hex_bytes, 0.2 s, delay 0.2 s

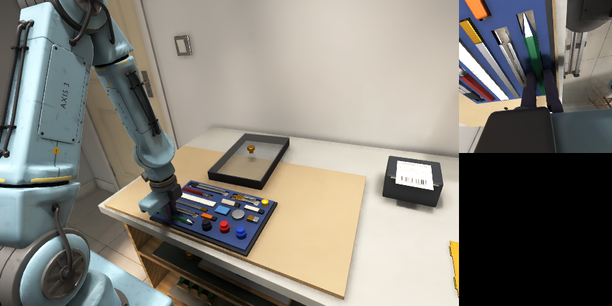R -218 460 546, 0 100 0, -50 0 -86, 12. Base. Camera 499, -6 48 88, 99 12 0

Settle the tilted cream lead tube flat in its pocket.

80B7AD6B88008008009F0800800800
